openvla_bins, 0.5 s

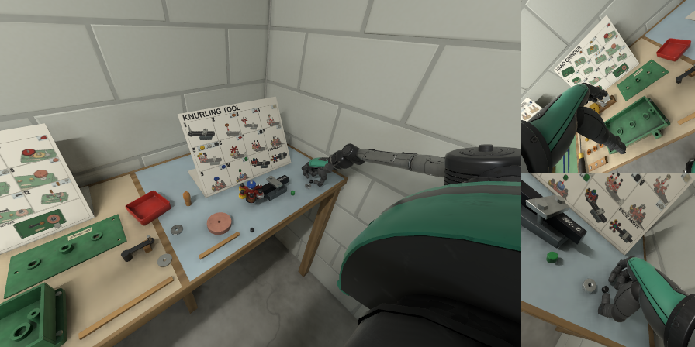R 210 32 820, -9 75 65, -62 -55 55, 14, tips 17 26 106, 17 67 108, 6 43 74, -10 40 66, -22 39 59. L -469 150 208, -4 79 61, 61 50 -61, 96, tips 15 12 123, 21 -106 124, 4 -106 125, -13 -107 122, -28 -104 102. Base. Head -38 34. Camera 1368, 4 -79 -61

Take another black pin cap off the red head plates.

119 84 84 127 139 136 38 128 128 128 128 128 128 128 128 128 128 128 128 128 128 128 128 128 128 128 128 128 255 128 128 128 128 128 128 128 128 128 128 128 128 128 128 128 128 128 128 128 128
